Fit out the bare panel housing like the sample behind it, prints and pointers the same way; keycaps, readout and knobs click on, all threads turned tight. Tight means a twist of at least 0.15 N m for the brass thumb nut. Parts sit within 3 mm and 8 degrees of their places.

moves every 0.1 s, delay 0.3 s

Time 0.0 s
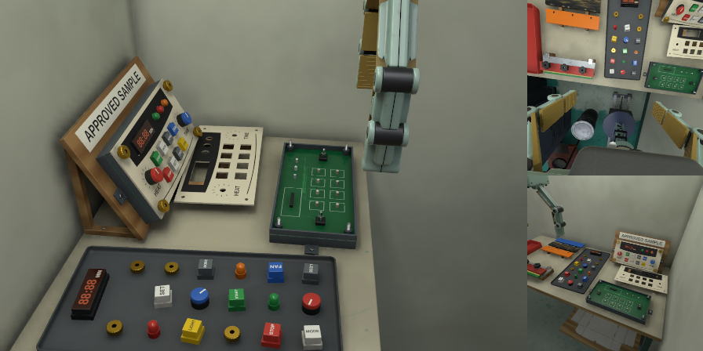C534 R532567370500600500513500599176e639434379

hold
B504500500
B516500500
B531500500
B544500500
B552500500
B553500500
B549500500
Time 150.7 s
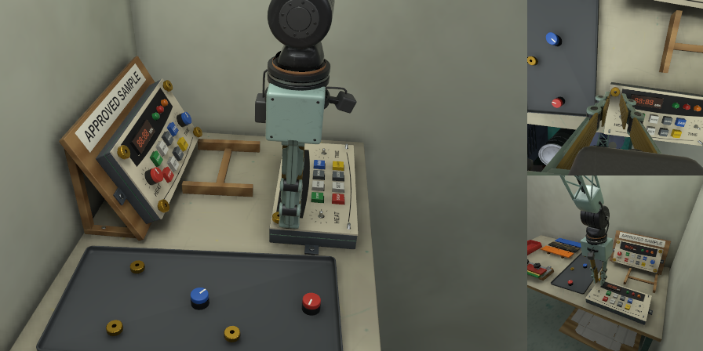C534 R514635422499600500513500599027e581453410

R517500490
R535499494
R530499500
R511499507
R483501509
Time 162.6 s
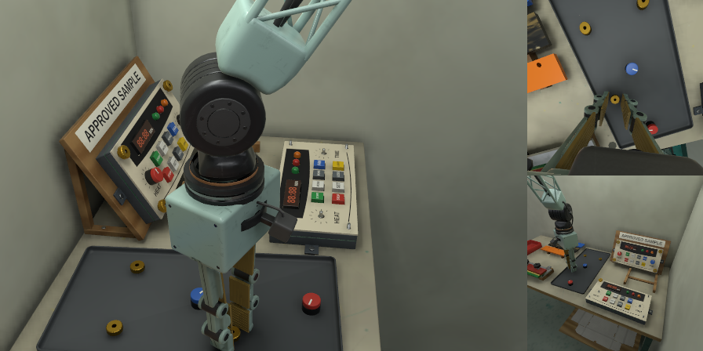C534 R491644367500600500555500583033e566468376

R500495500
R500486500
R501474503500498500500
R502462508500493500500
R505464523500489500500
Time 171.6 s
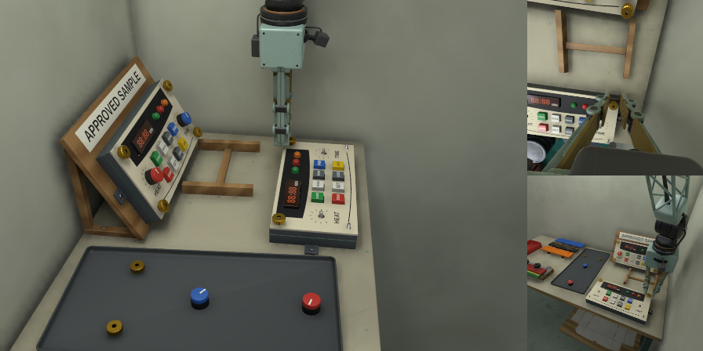C534 R513635490501600499513501599026e584465450

R511499506
R483501510
R465501507
R470501501
R490500493
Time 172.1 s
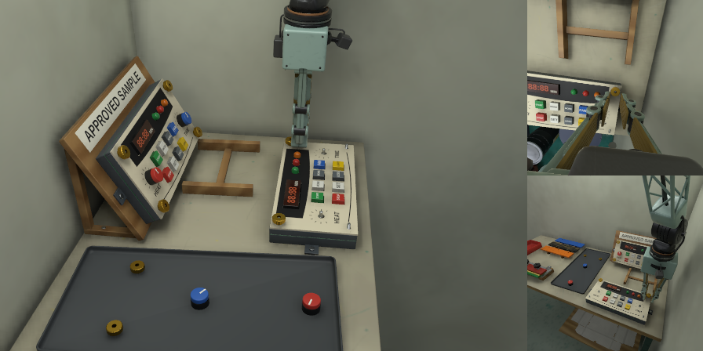C534 R522635489499600500513500599027e589460450

R518500490
R534500493
R531500500
R510499507
R483500510
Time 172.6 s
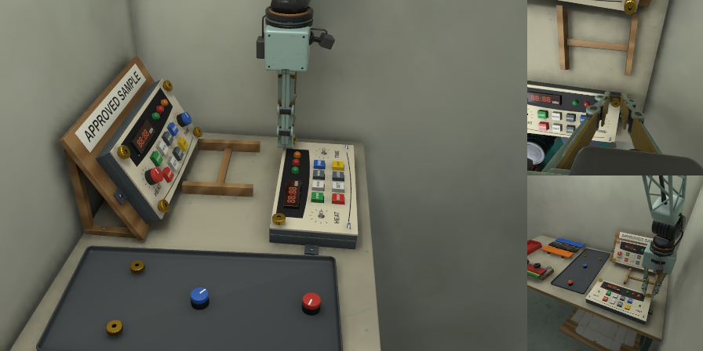C534 R518635488500600501513499599027e585463449

R465500507
R469501500
R490501493
R518500490
R535500493
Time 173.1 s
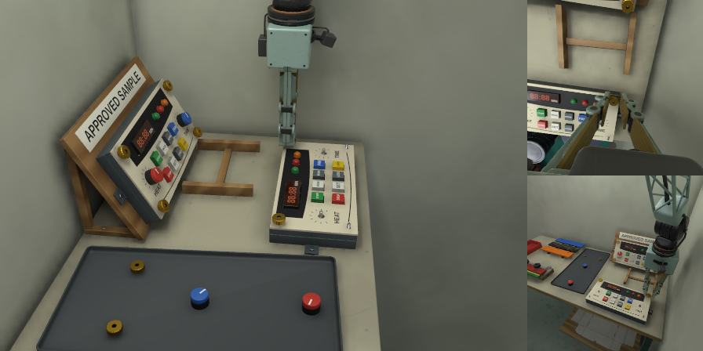C534 R514635490501600499513501599027e586463450

R531500499
R510499507
R482500511
R465500507
R470501500
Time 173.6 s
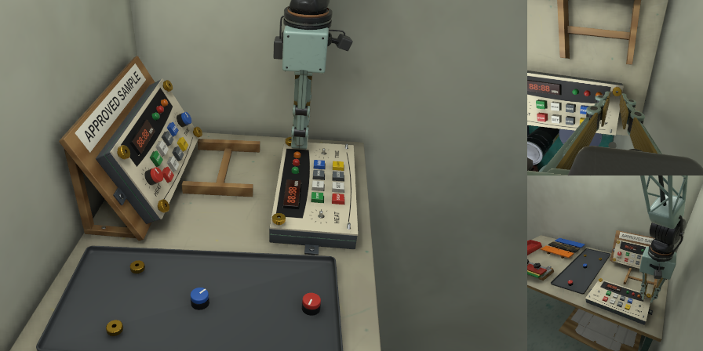C534 R523635488499600501513499599026e589460449

R490501493
R517500490
R535500493
R532499499
R511499507
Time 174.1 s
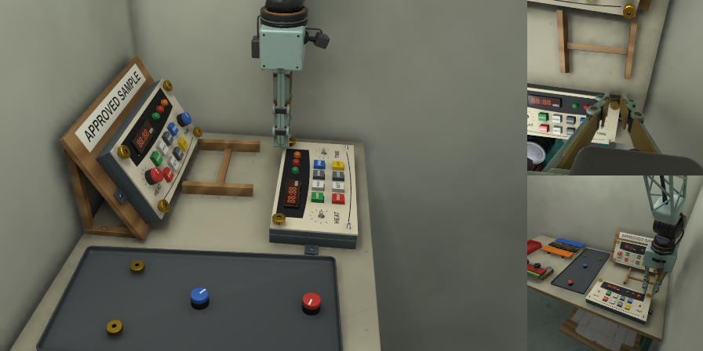C534 R514635489500600500513500599027e584465450

R482500511
R465501507
R468501501
R487501494
R508499494
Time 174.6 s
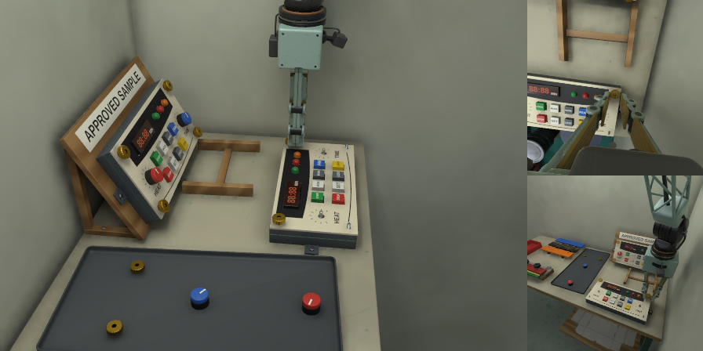C534 R519635489500600499513501599027e588461450

R518500499
R517500501
hold
hold
hold
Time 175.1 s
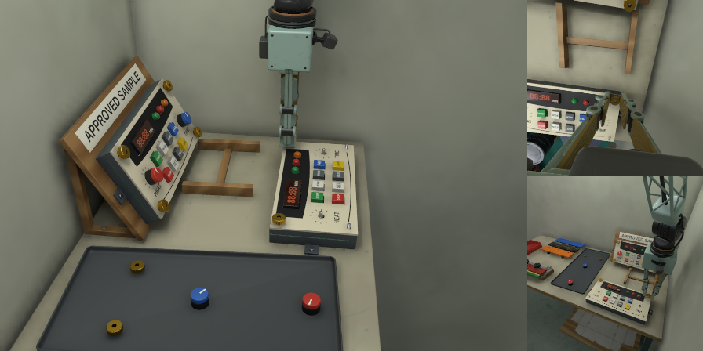C534 R518635489500600500513500599026e585463449

hold
R500500500500500500485
hold
hold
hold
hold
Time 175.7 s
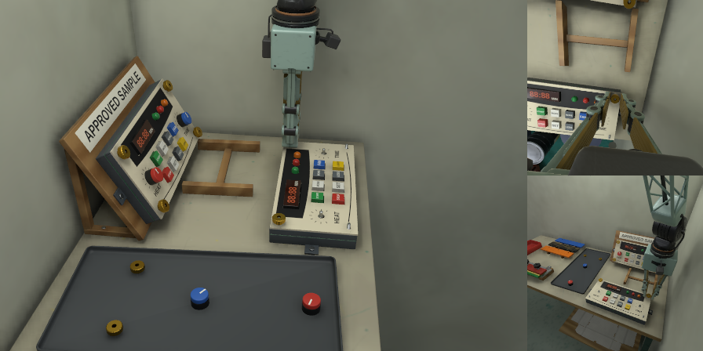C534 R518635489500600500513500599026e586462450

hold
R500501500500509500500
R500502500500525500500
R500503500500538500500
R500503500500542500500
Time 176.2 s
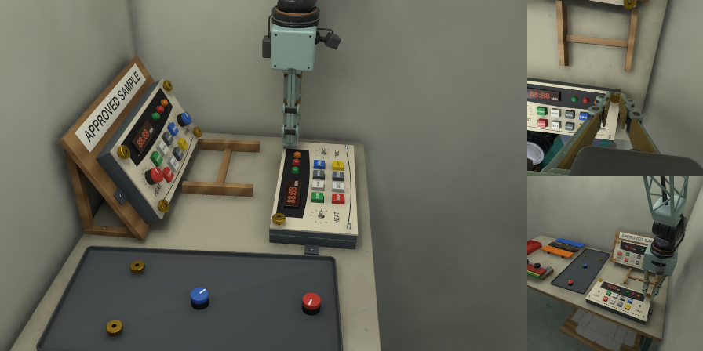C534 R518635489500600500513500599021e586462450

R501503500499542500500
R501503500499542500500
R500502500500543500500
R500502500500544499500
R500502500500544500500
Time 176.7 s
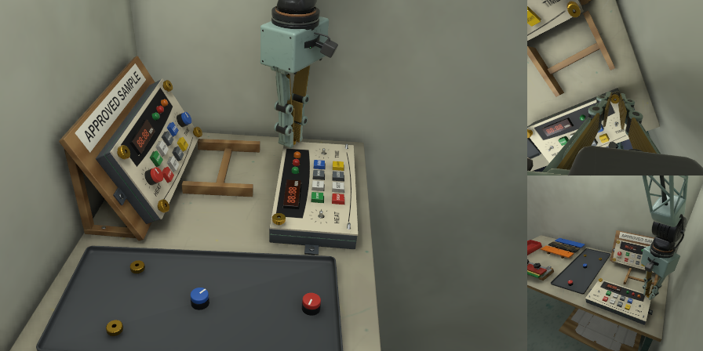C534 R518635489500600500568500573020e586462450

R500502500500543501500
R500501500500533500500
R500501500500516499500
hold
hold
